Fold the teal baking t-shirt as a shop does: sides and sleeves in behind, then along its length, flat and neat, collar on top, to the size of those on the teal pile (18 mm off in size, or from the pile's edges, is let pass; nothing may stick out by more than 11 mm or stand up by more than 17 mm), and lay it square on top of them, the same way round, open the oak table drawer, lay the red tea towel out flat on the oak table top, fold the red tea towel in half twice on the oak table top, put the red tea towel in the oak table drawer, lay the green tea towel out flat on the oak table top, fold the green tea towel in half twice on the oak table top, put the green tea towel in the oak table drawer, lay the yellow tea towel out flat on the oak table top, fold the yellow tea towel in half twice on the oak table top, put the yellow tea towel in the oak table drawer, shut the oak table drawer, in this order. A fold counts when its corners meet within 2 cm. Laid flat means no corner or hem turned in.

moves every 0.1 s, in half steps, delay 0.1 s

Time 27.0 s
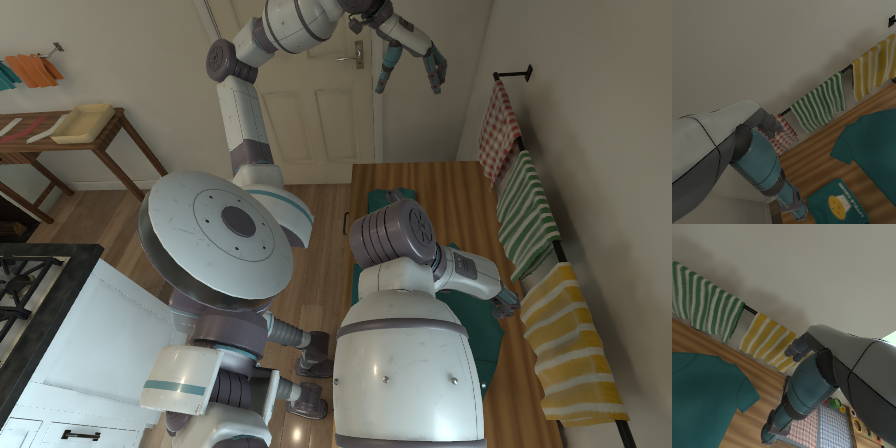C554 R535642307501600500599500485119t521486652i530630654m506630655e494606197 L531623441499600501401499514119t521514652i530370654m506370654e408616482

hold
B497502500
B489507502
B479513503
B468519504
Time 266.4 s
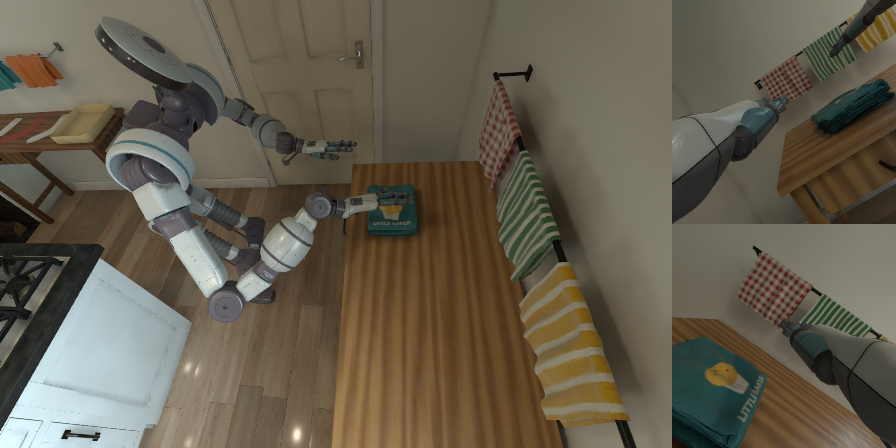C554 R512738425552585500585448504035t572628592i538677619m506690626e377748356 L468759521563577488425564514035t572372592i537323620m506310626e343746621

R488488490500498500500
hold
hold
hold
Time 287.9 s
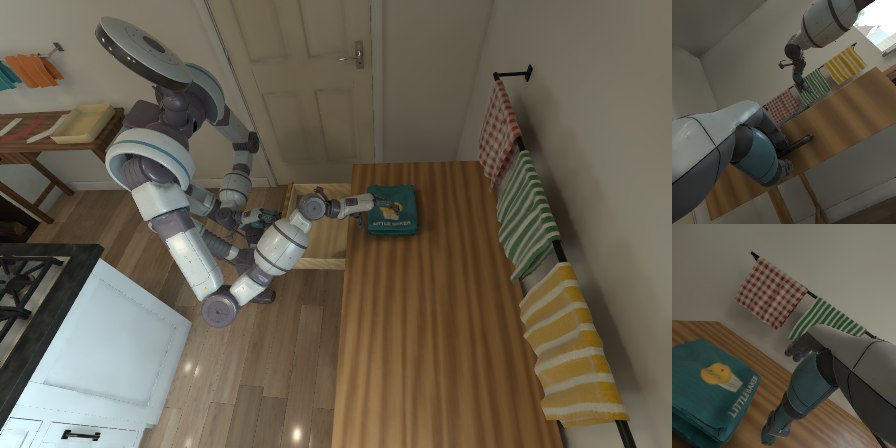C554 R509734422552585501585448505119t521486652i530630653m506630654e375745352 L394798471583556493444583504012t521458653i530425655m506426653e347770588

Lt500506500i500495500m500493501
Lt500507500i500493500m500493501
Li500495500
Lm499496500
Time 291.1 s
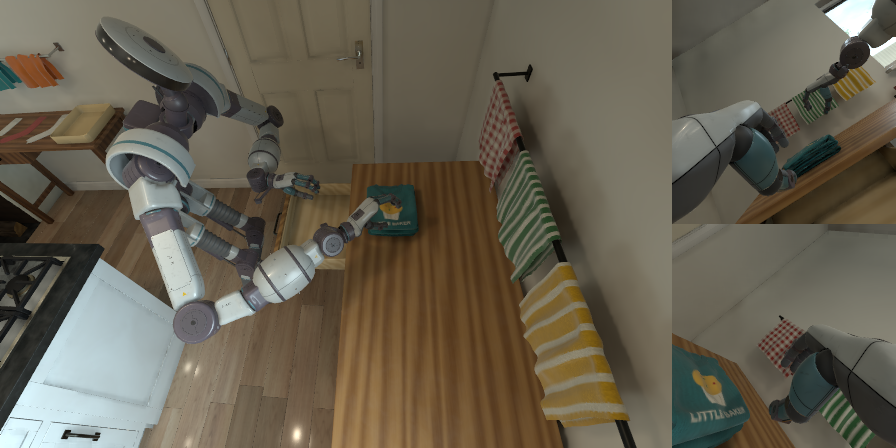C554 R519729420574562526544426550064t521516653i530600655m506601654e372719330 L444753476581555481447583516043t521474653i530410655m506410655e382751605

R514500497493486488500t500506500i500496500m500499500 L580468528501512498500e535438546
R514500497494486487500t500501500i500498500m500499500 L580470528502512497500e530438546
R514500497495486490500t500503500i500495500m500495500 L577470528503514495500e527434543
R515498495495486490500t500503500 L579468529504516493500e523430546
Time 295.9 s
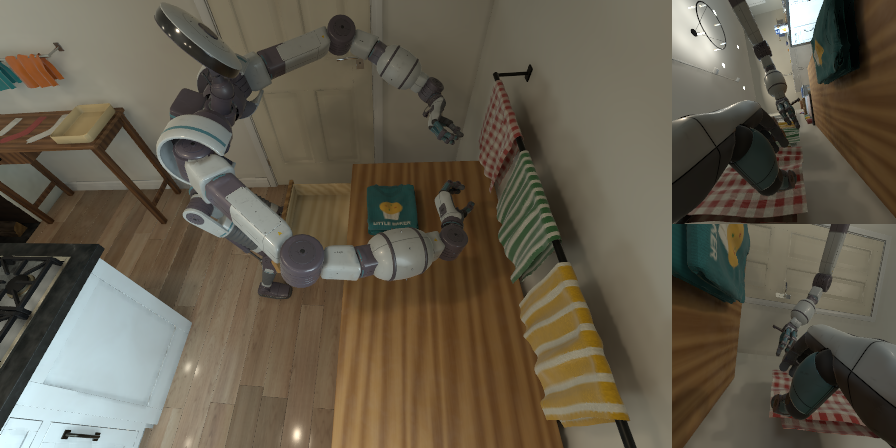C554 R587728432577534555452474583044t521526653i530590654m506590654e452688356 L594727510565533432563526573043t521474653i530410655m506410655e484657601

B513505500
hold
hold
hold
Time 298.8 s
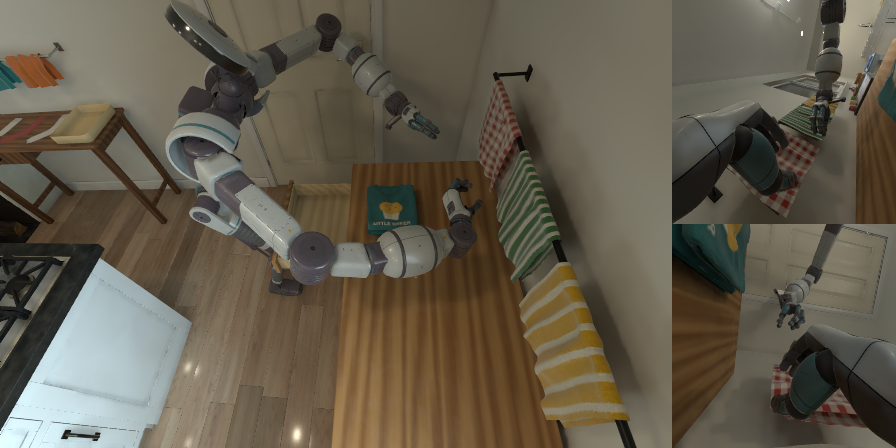C554 R591728433577533555452474584044t521526653i530590654m506590654e459688358 L569725513570537439519573566043t521474653i530410655m506410655e469667633

L502500501501500498500
L506500499501498498500
L509500497502496497500
L513500494503494495500
L519498493503492495500
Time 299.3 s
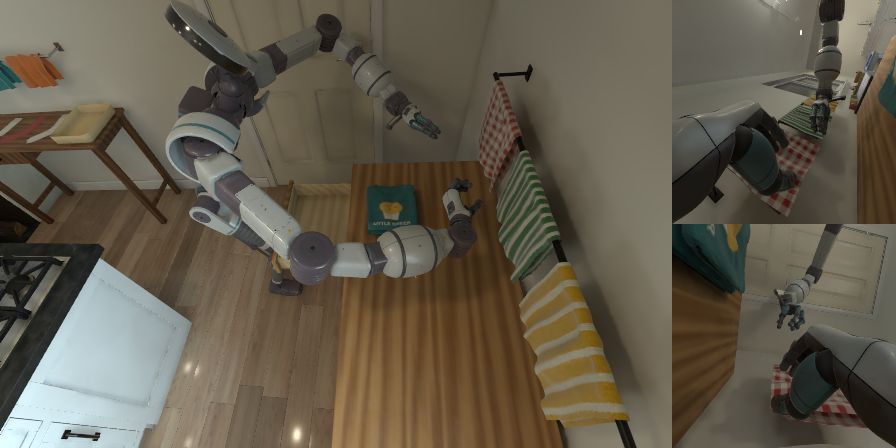C554 R591727433577533555452474584044t521526653i530590654m506590654e459688358 L570725513572536440519572567043t521474653i530410655m506410655e469667632

L524498492504490493500
L528498490505488492500
L529500488506486490500
L532500487506484490500
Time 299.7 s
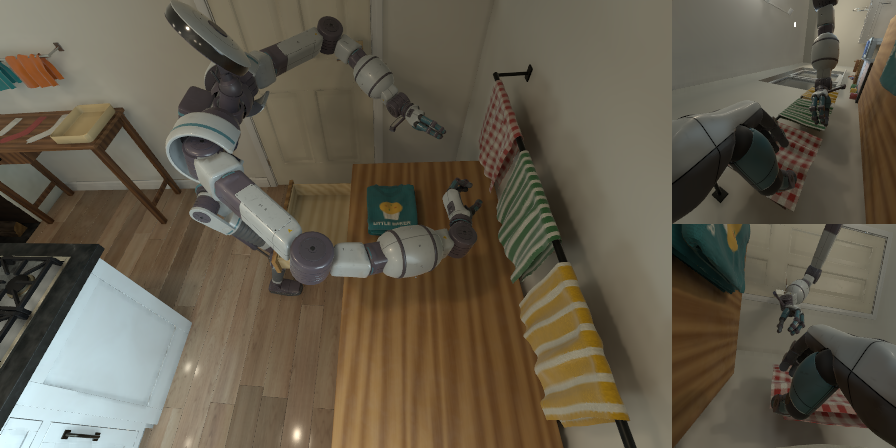C554 R591727433577533555452474584044t521526653i530590654m506590654e459688358 L576725512577534447518569570043t521474653i530410655m506410655e471670631

L535500487508484491500
L535504487511484490500
L536506485514484490500
L532508483514484493500
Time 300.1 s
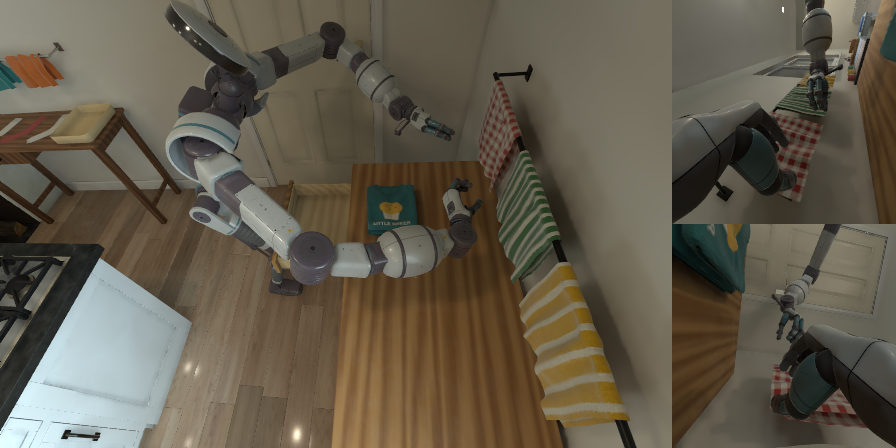C554 R591727433577533555452474584044t521526653i530590654m506590654e459688358 L584726509586531460514561578043t521474653i530410655m506410655e474676627

L531508482514484493500
L528512482516486494500e508534484
L525514480518488495500e509536482
L521516478519490496500e506536483
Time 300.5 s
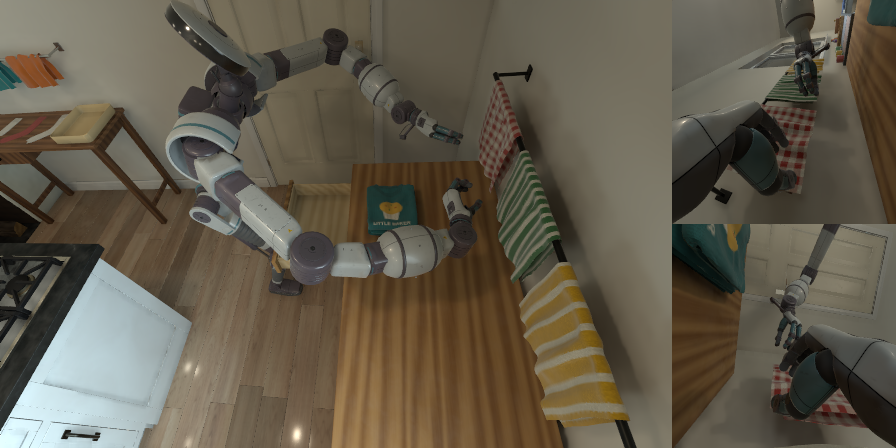C554 R591727433577533555452474584044t521526653i530590654m506590654e459688358 L591727506591531471509553584043t521474653i530410655m506410655e476680624

L518518476519494496500e507536481
L513518475520498499500e505538482
L510520478519500500500e504538483
L507516478519504500500e501538484
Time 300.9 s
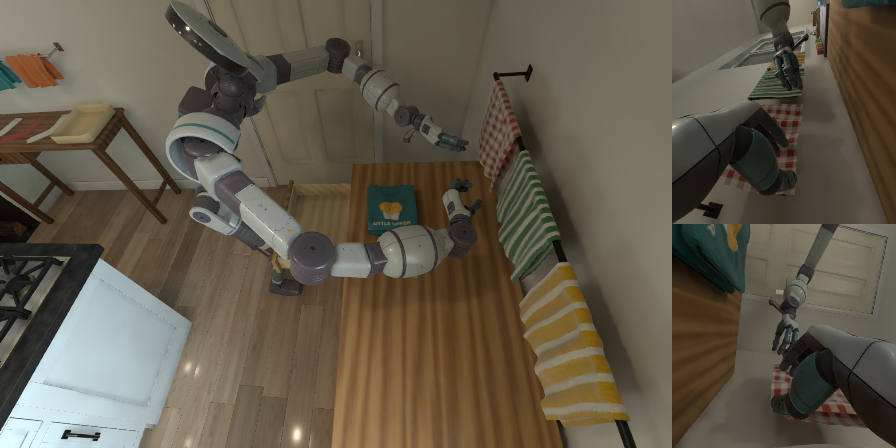C554 R591728433577533555452474584044t521526653i530590654m506590654e459688358 L595732501592533480507538592043t521474653i530410655m506410655e478690619

L504520483519508503500e500536486
L502518489518512505500e498532489
L500516500516518505500
L495508511513524506500e487530501
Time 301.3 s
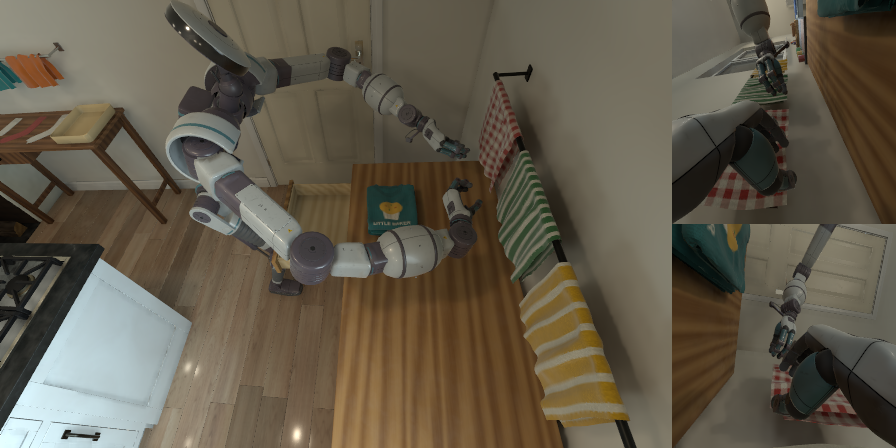C554 R591727433577533555452474584044t521526653i530590654m506590654e459688358 L596736497591537479512526596043t521474653i530410655m506410655e477696617

L492502523510526506500e486520507
L489494528506526506500e486516510
L488490533502526504500e486514510
L487484535499526502500e486510510
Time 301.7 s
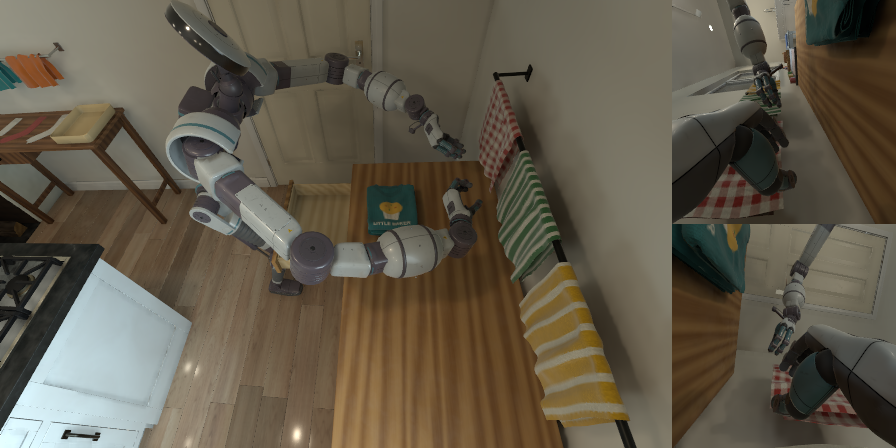C554 R591727434577533555452474584044t521526653i530590654m506590654e459688358 L593736501584542465528520594043t521474653i530410655m506410655e474701618

L484480535497524501500
L483480534497522501500
L483478534496520500500
L482476531494520498500
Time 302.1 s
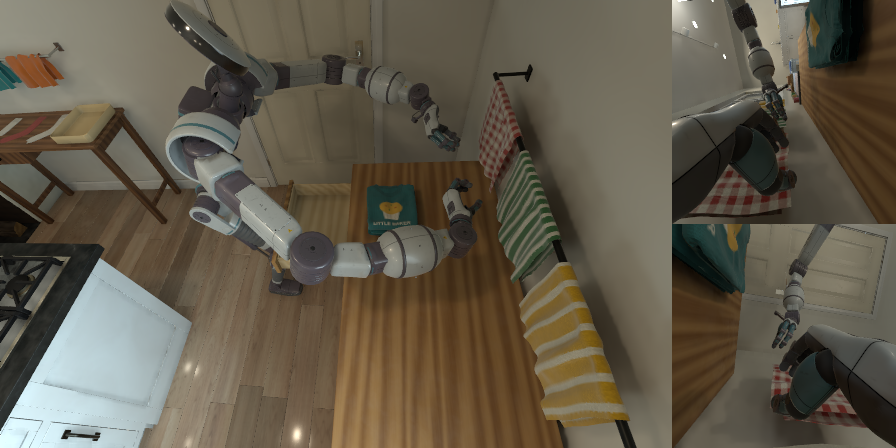C554 R591728433577533555452474584044t521526653i530590654m506590654e459688358 L589731508575542449547522586043t521474653i530410655m506410655e471703621

L484478528493518496500
L487478527493516496500
L488482523495514497500
L490482520495510497500
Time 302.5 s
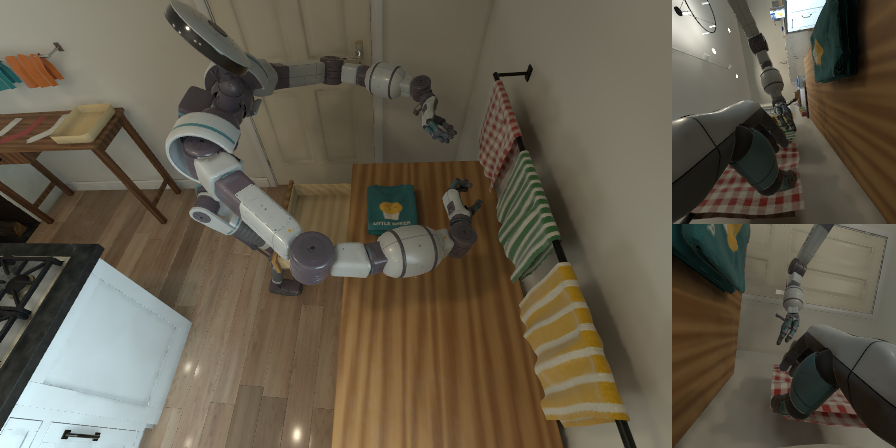C554 R591728433577533555452474584044t521526653i530590654m506590654e459688358 L585726514568537437558525578043t521474653i530410655m506410655e469704622

L491486513495508497500
L495490511497506498500
L498496506
hold
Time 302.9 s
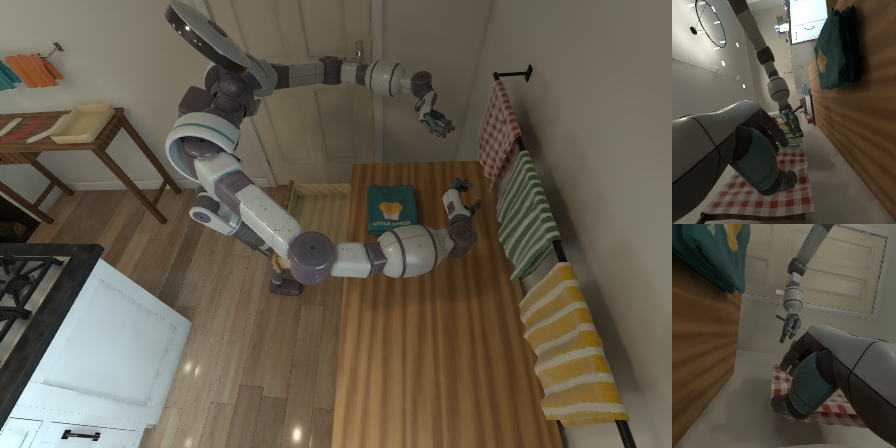C554 R591727433577533555452474584044t521526653i530590654m506590654e459688358 L583723516566533432563526573043t521474653i530410655m506410655e468705623

L500500500
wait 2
R507498500 L516504498
R513498499 L532508494
R522498500 L549512491
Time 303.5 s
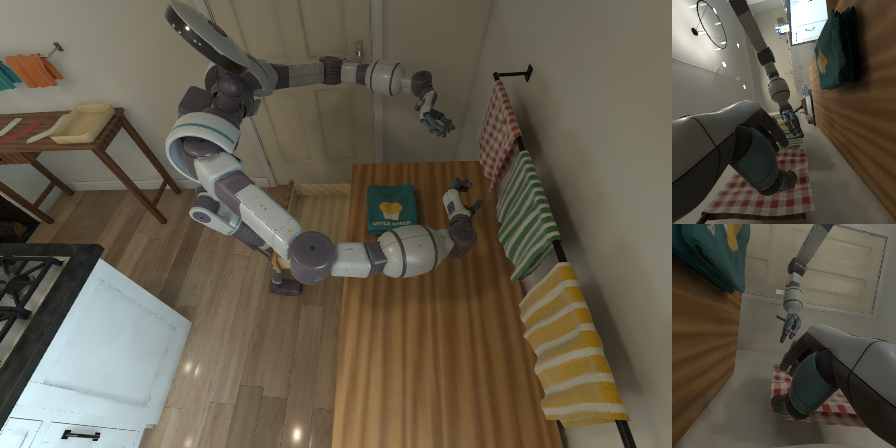C554 R592727433577533555452474584044t521526653i530590654m506590654e459688358 L584723517566533432562526574043t521474653i530410655m506410655e469705622

R526498500 L560514488
R528496501 L562514488
R527496503 L559514486
R526496505 L554512487
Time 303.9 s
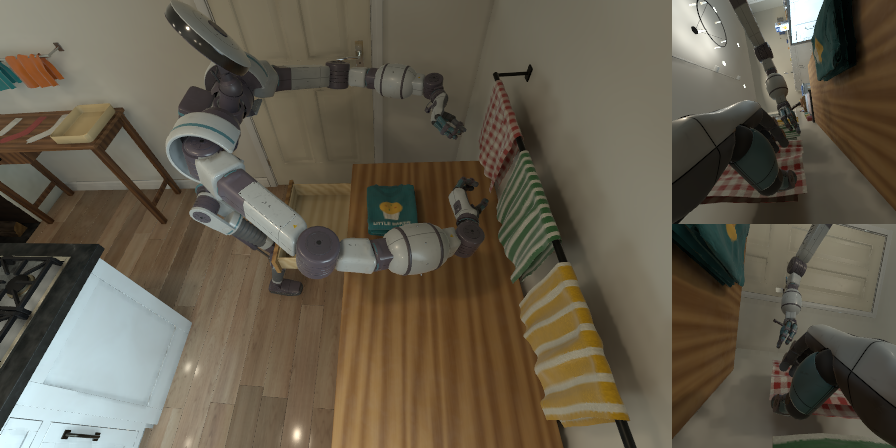C554 R597727433576533555451474583044t521526653i530590654m506590654e465688364 L598726514565533432563526573043t521474653i530410655m506410655e480706608

R523496508 L546512487
R522498507 L544510488
R521498509 L539508487
R521500509 L534506488
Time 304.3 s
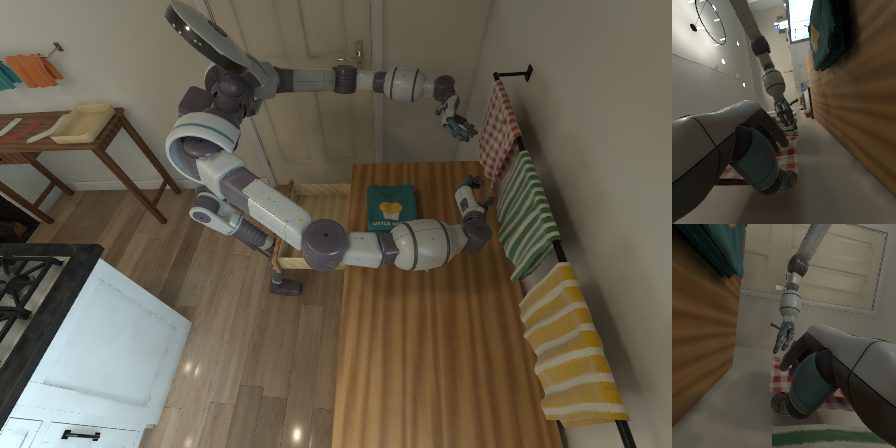C554 R602726435576533555451474583044t521526653i530590654m506590654e469688369 L608729511565533432563526573043t521474653i530410655m506410655e487704596

R519500512 L529502488
R516500513 L523502486
R516498513 L519500486
R517498518 L515500481
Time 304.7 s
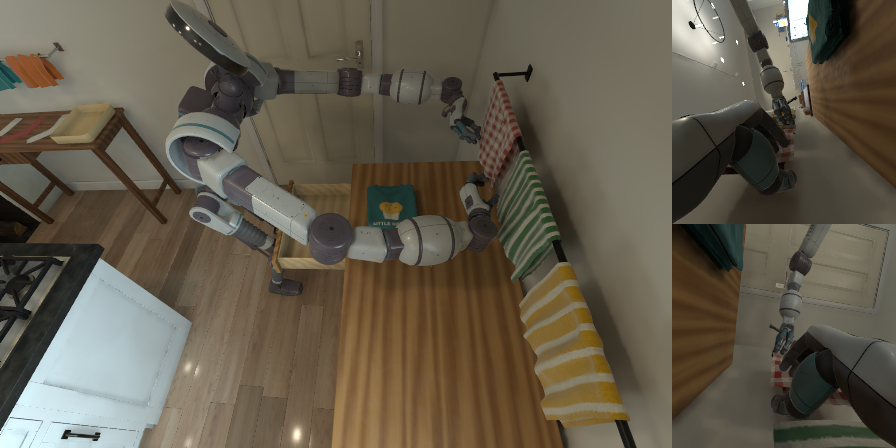C554 R606726437577533555451474583044t521526653i530590654m506590654e473688374 L614730508565533432563526573043t521474653i530410655m506410655e491703588

R516500520 L512500477
R511502524 L506502475
R509500520 L504500479
R504498519 L499498480
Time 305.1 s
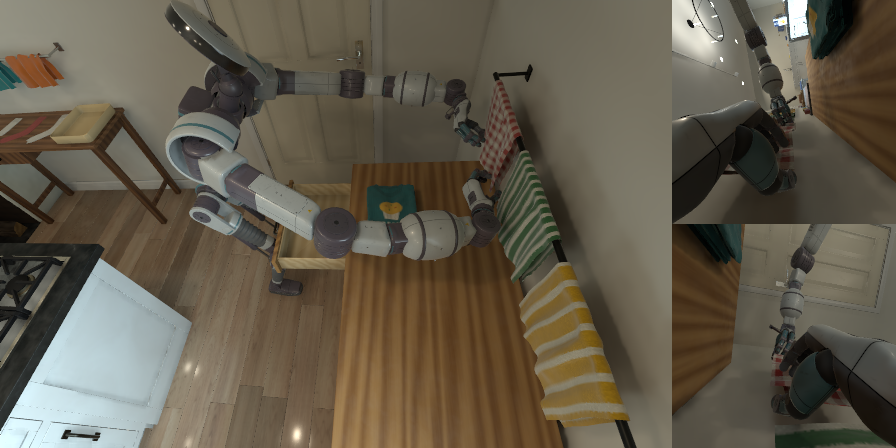C554 R609726442577533555452474583044t521526653i530590654m506590654e475689378 L616730504566533432563526574043t521474653i530410655m506410655e493702584

R503498518 L497498482
R500500514 L497500486
R500502512 L499500487
R499502509 L499502490
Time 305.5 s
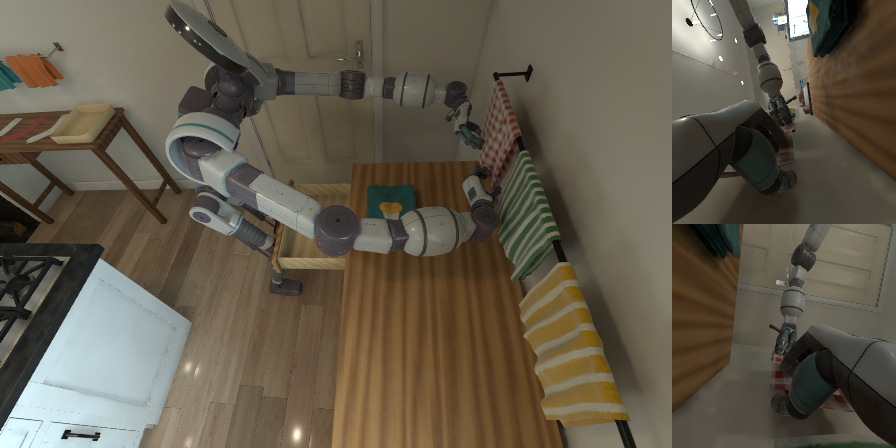C554 R610725445577533555452474583044t521526653i530590654m506590654e476689379 L616729500566534432563526574043t521474653i530410655m506410655e493702584

R498500506
L499500497
hold
hold
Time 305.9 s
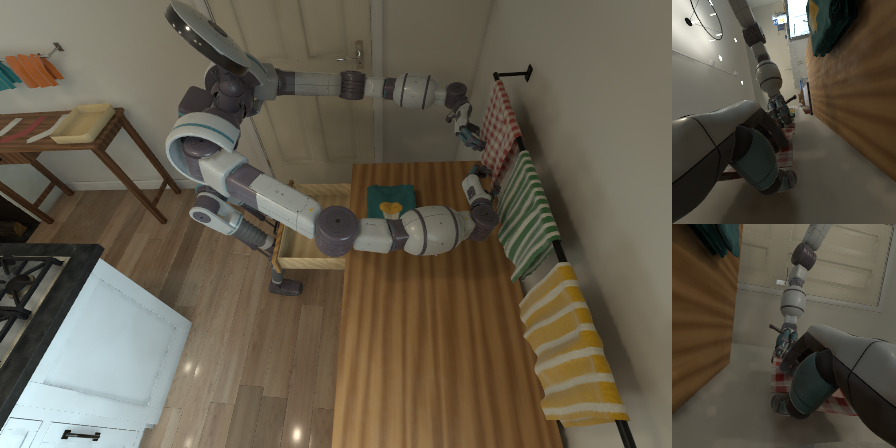C554 R610726446577533555452474584044t521526653i530590654m506590654e475689379 L616730499566533432562526574043t521474653i530410655m506410655e493703583

hold
hold
hold
hold
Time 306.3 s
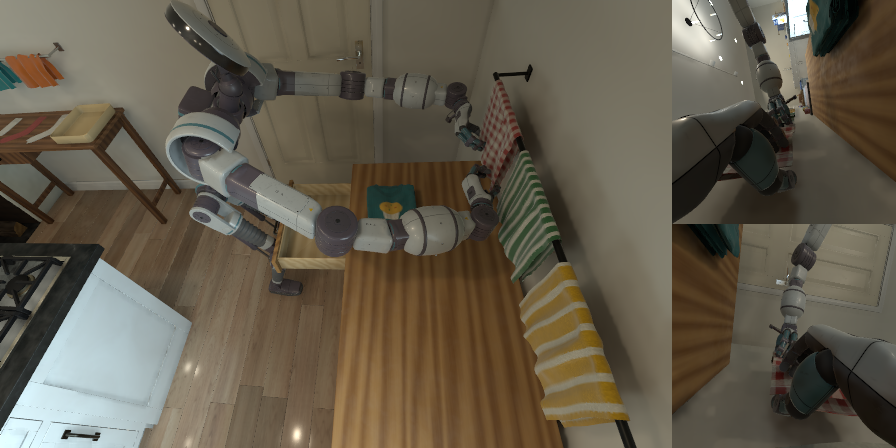C554 R610726446577533555452474584044t521526653i530590654m506590654e476689379 L616730499566533432563526574043t521474653i530410655m506410655e493703583

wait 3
R497500501t500502500i500499500m500499500 L496498502t500498500i500501500m500502500
R493500500m499500500 L492496505t500497500i500502500
R492500497t501508499i500495499m500498500 L492496505t501489499i500507499m500504499
R493500496t500502500i500498500m500498500 L493496503t501483497i500511498m500506499
R495502497t500504500i500496500m500496500 L495496504t501482496i500512497m500507498
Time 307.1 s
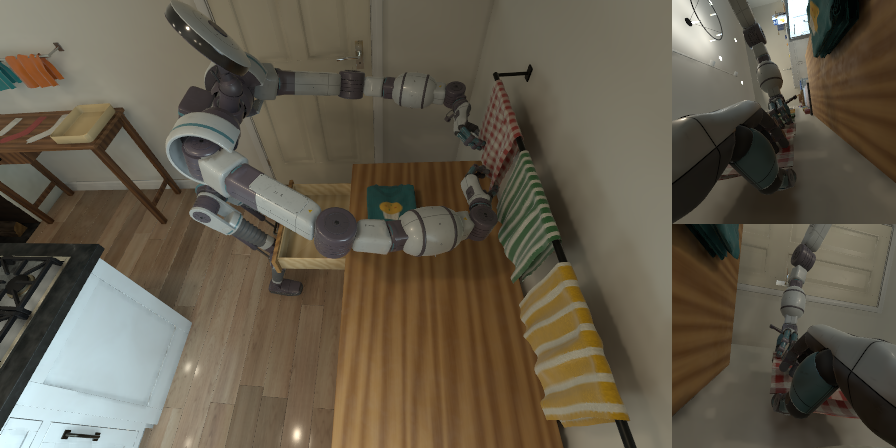C554 R608726446577533555452474584038t522530653i530587654m506589654e474689377 L614729500566533432563526574033t522467653i530415654m506413654e492703586

R495502497i500497501m500496501 L497498505t501487496i500509498m500506498
R496502495t500503500i500496500m500496500 L497498505t501492498i500506499m500505499
Rt500503500i500495500m500495500 L500498504i500504500m500504500
R500502496t500503500i500495500m500495500 L501500506t500497500i500503500m500503500
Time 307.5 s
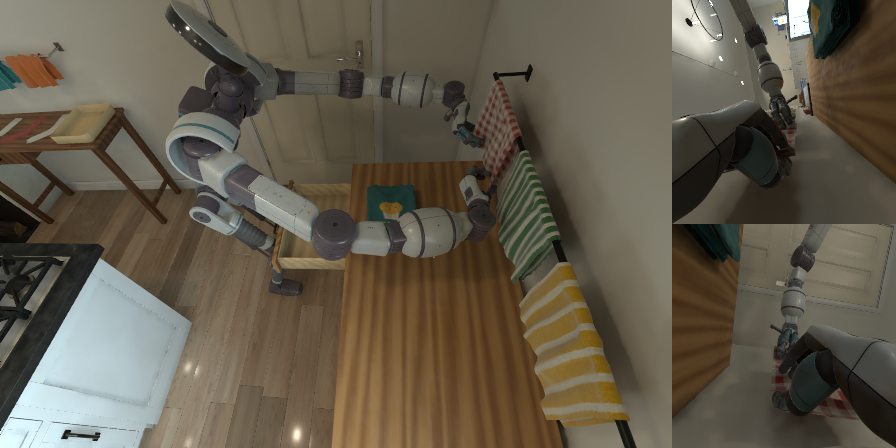C554 R607726445577533555452474584032t522532653i530584655m506585655e474689376 L613728501566534432562526574009t523452649i530426652m506420652e491703587

R500502496t499505500i500495500m500495500 L502500504t500496500i500504500m500504500
R502504494t499507500i500495500m500495500 L501502506m500504500
R502502494t500504500i500495500m500495500 L503502507t500496499i500504499m500504500
R502502494t500504500i500495500m500495500 L503502507t500495499i500505499m500504500
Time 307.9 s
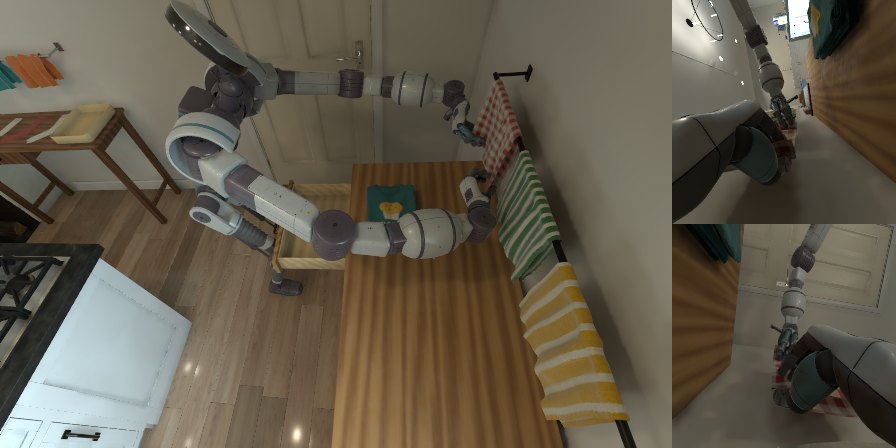C554 R608727444577533555452474584018t521538653i530577655m506578654e474689376 L614728502566533432563526574002t523449649i530429652m506425653e491703587

R503502495t500503500i500495500m500495500 L504502505t500494498i500506498m500504499
R503502495t500504500i500495500m500495500
Rt500504500i500495500m500495500 L503502502t500493498i499507498m501504499
Rt500504500i500494500m500495500
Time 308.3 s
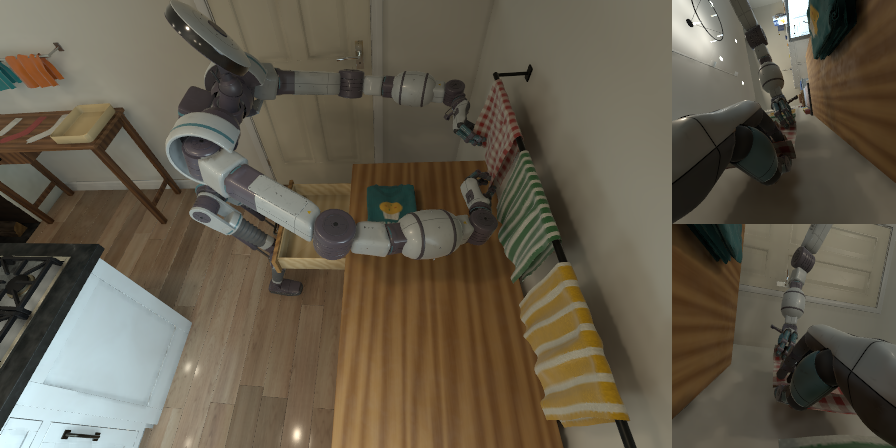C554 R608727443577533555452474583010t521542653i530572655m506572655e474689377 L614729503566533432563526574001t523449650i530429653m505427653e492703587

Rt500504500i500494500m500495500
Rt500504500i500494500m500495500 Lt500492498i500508498m500504499
Rt500504500i500494499m500494500
Rt500505500m500494500 Lt500491497i500509497
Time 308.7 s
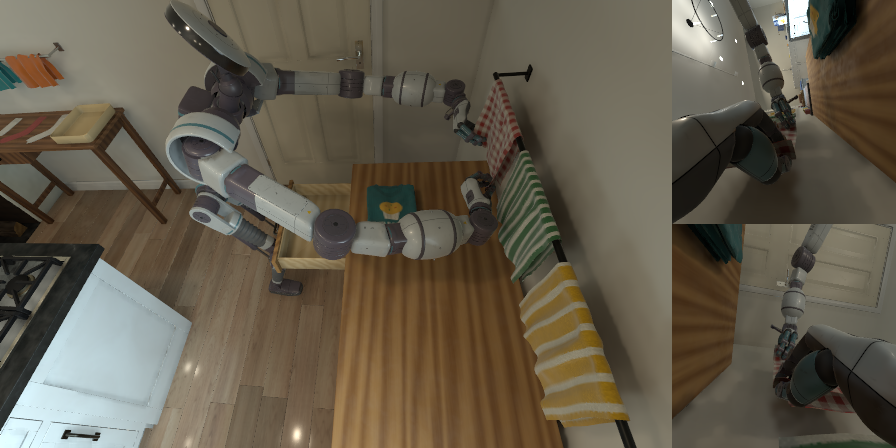C554 R608727443577533555452474583000t522546653i530566655m506566655e474689377 L615729503566533432563526574000t523449650i529428653m506428653e492703586

Rt500506500 Lt500490497i500510497m500504499
Rt500507498i500493498m500498499
Rt501515495i499487496m500495497
Rt502522492i499483494m501492496 Lt500489496i500511496m500505498
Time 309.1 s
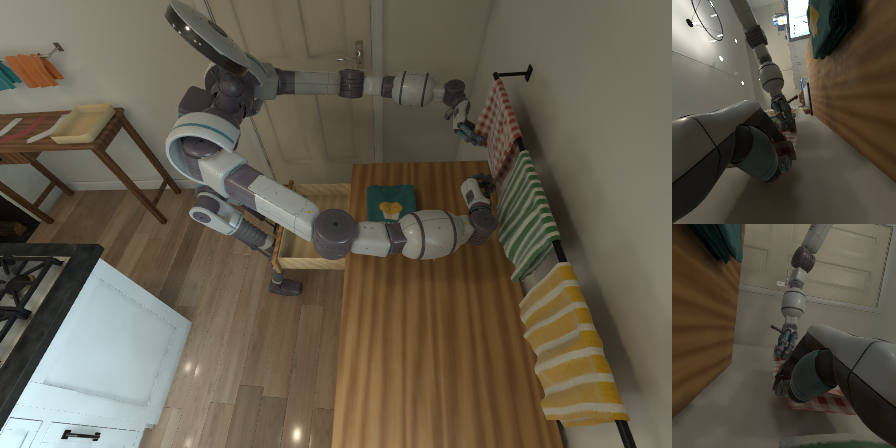C554 R608727443577533555452474584000t521547654i530565655m506562655e474689377 L615729503566533432563526574000t523449651i530429654m506428654e492703586

Rt503523492i499484494m501492496
hold
hold
hold
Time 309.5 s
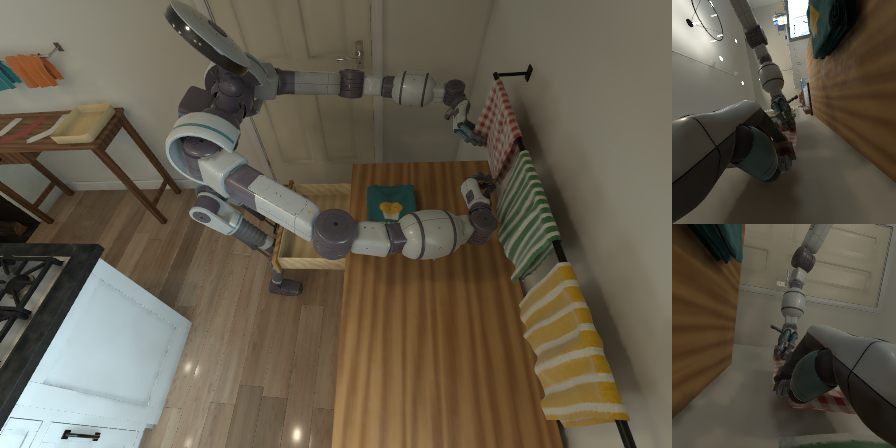C554 R608727443577533555452474583000t520548654i531562655m506561655e474689377 L615729503566533432563526574000t523449651i531429654m506429654e492703586

hold
hold
L498504499
L498506496t501491497i499509497
L496506495t500495499i499506498m500503499
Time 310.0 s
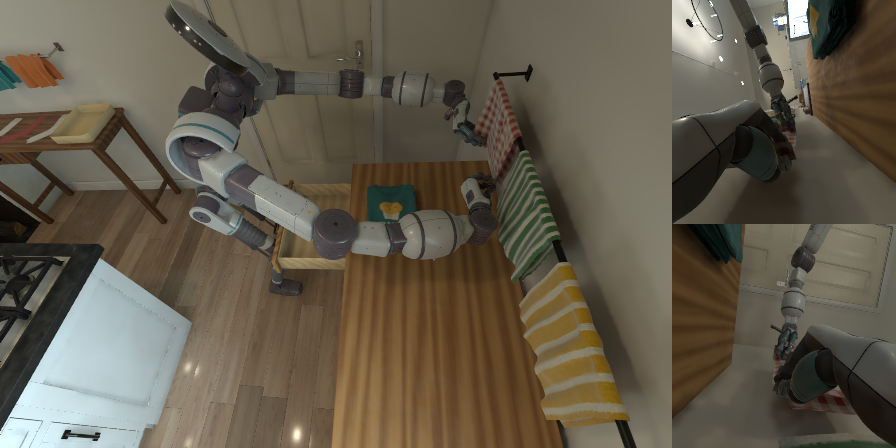C554 R608727443577533555452474583000t520548654i531562655m506561655e474689377 L614729503566533432563526574000t522449651i531429654m506429654e492703586

L497506493t500503501i499501500m500499500
L498506496t500512502i500494500m500494500
L498506496t500509502i500496501m500497501
Lt500510502i500493501m500495501
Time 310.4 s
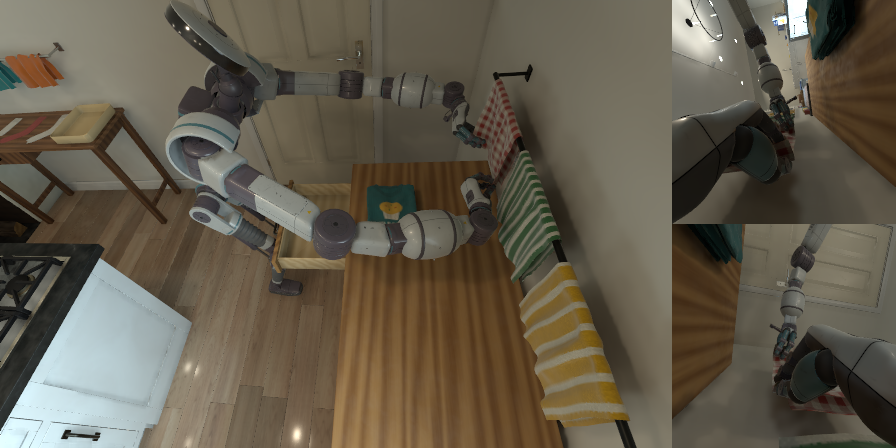C554 R608727443577533555452474584000t520548654i531562655m506561655e474689377 L614730502566534432562526574009t521455652i530427654m506426654e491704587

Lt500508501i500493501m500494501
L500500500t500508500i500493500m500493500
Lt500505500
hold
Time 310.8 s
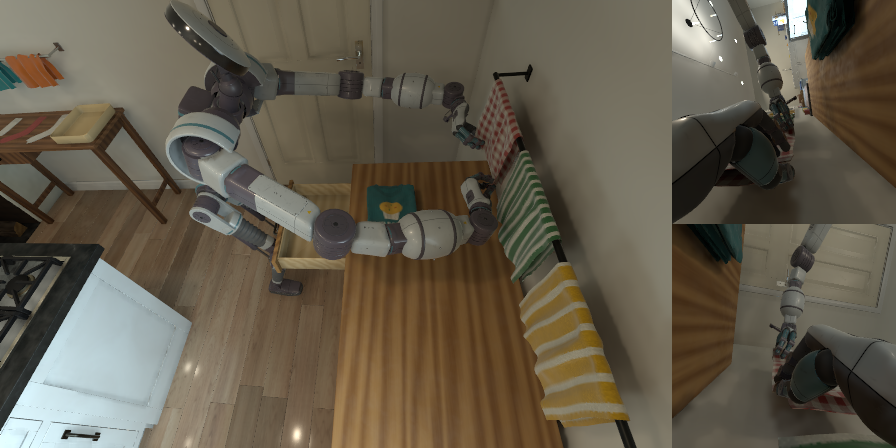C554 R608727443577533555452474584000t520548654i531562655m506561655e474689377 L614731501566533432563526574027t521466653i530418655m506418655e491704587

L500502500
hold
hold
hold
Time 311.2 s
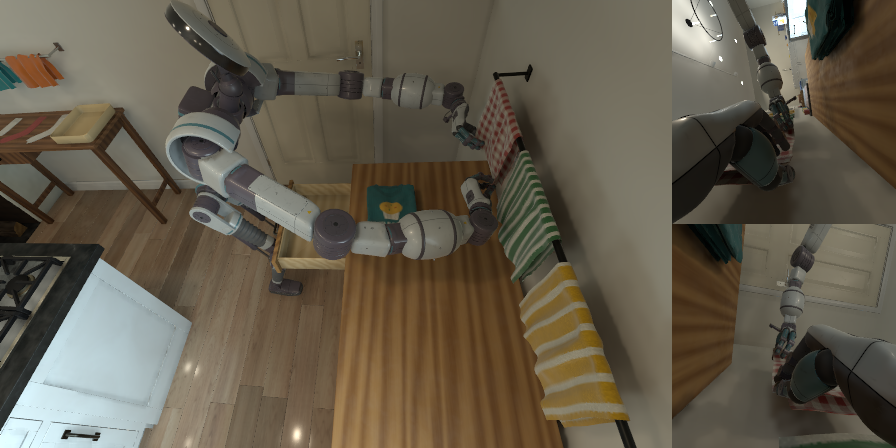C554 R608727443577533555452474584000t520548654i531562655m506561655e474689377 L614731501566533432563526574028t521466653i530418655m506418655e491704587

R496500500 L496500500
R493500500 L490498501t500499500i500501500m500501500
R488500500 L484498502e492500523
R482498503e489492481 L480498501e490502527
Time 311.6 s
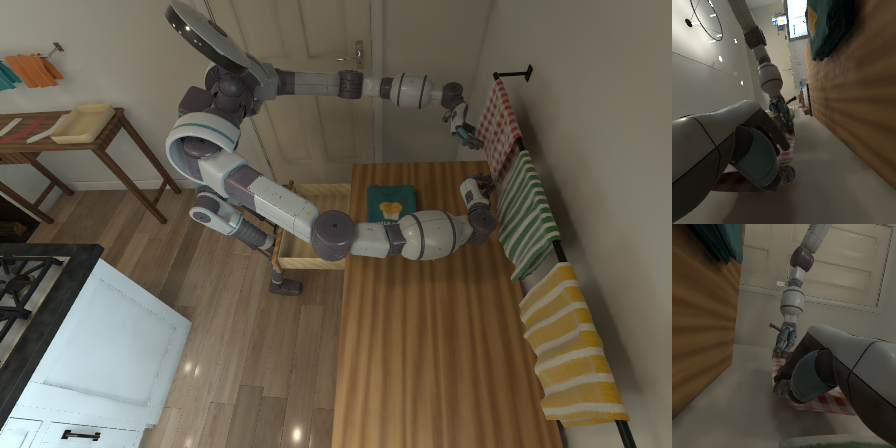C554 R607727443577533555452474584000t520548654i531562655m506561655e473689376 L612731502566533433562526574028t521466654i530418655m506418655e490705588

R480500501 L479498503t500499500m500501500e487504527
R481500500 L479498503i500501500
R483500501 L482500503
R487498501 L485500505
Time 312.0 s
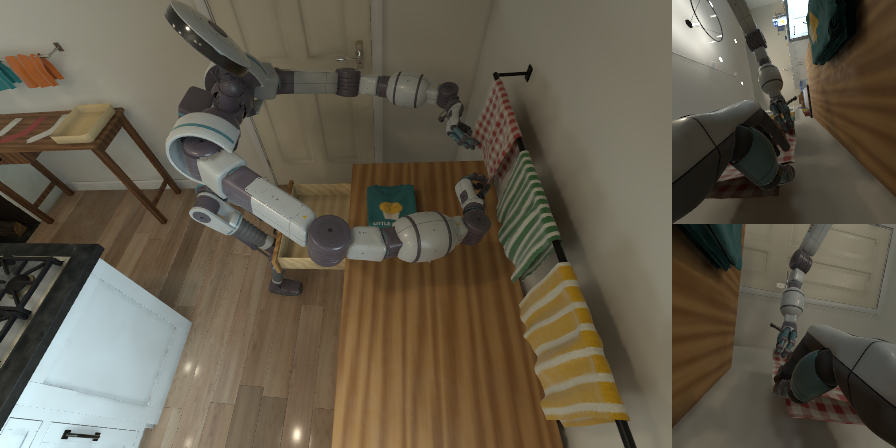C554 R603727443577533555452474584000t520548654i531562655m506561655e470688370 L607730502566534433562526574025t521465653i530419655m506419655e487705595

R490500501 L489500502
R493502500 L492500502
R497500501
hold
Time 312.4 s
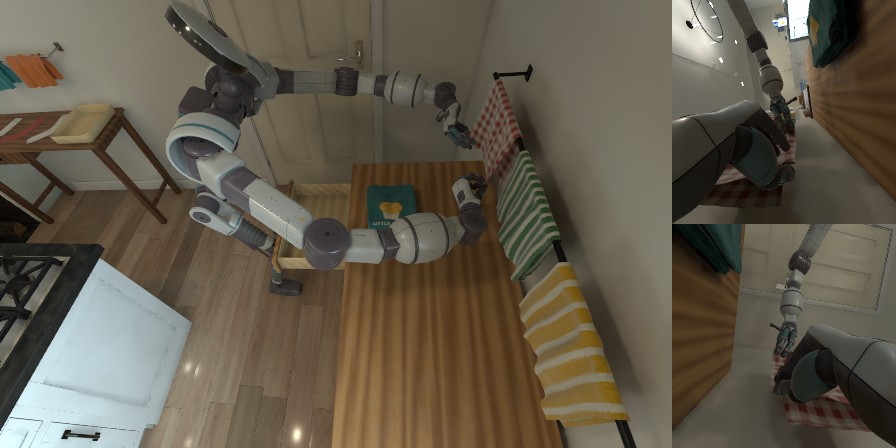C554 R601727443577533555452474584000t520548654i531562655m506561655e468688369 L605730503566533433562526574025t521465653i530420655m506419655e486706597

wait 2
L498500499
L500498500t500496500i500503500m500504500
Lt501494498i500503499m500502499
L501496503t500498500i500501500m500501500
